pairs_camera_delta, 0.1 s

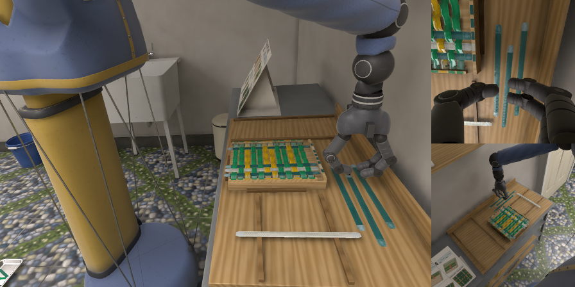R 344 73 718, 8 89 46, 99 -2 -14, 14, tips 0 -19 159, 15 17 160, -15 18 160. Base. Camera 499, -9 -88 -46

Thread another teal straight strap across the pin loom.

position x=+12 y=+4 z=-3 rotation rx=-0.4 ry=+0.6 rz=-0.4 grip=+1 thumb thumb_x=+0 thumb_y=+0 thumb_z=+0 index index_x=+0 index_y=+0 index_z=+0 middle middle_x=+0 middle_y=+0 middle_z=+0 | base forward=+0 left=+0 turn_left=+0.0
